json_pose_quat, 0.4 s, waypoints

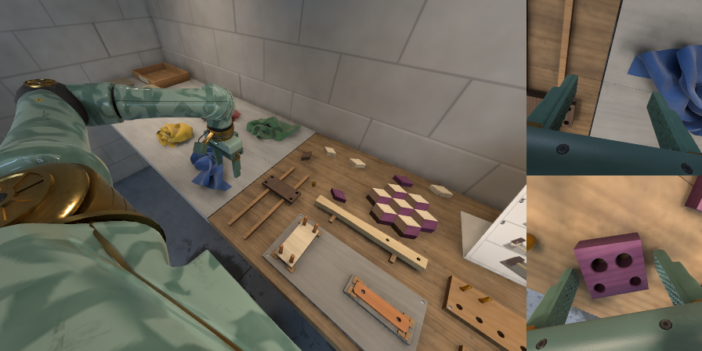R 314 -502 18, 0 0 -100, 68 -74 -1, 80. L 366 425 143, -1 0 -100, -1 100 0, 74. Base. Camera 120 54 554, 52 46 -72, 67 -75 0
{"right": {"position": [0.314, -0.502, 0.018], "rotation": [0.003, -0.932, -0.362, 0.001], "gripper": 0.080}, "left": {"position": [0.366, 0.425, 0.143], "rotation": [0.003, 0.007, -1.000, -0.001], "gripper": 0.074}, "base": [0.000, 0.000, 0.000]}

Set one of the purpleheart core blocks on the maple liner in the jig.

{"right": {"position": [0.314, -0.502, 0.020], "rotation": [0.002, -0.932, -0.363, 0.001], "gripper": 0.040}, "left": {"position": [0.366, 0.426, 0.143]}}
